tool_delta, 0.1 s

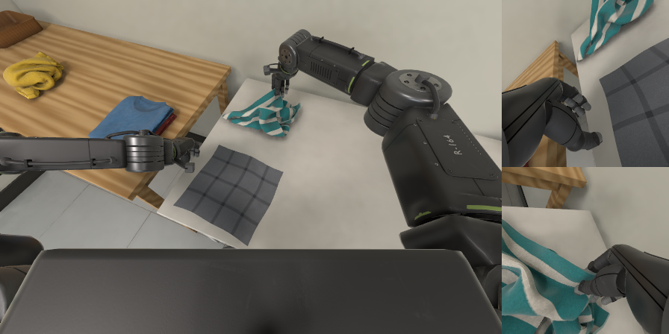R 98 441 559, 4 98 -19, -18 20 96, 0, tips 13 37 105, 19 46 106, 1 44 106, -11 38 102, -23 40 92. L -179 461 287, 0 100 0, -17 0 -98, 34, tips 12 -16 105, 18 -63 105, 3 -63 105, -11 -63 102, -23 -64 92. Base. Head 0 60. Camera 1293, 0 87 50, 100 0 0

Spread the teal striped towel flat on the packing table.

R496482477492503502500t503532484i496481492m503490495r500499499l500500500 L500500500t500500500i500500500m500500500r500500500l500500500 B500500500 E500500
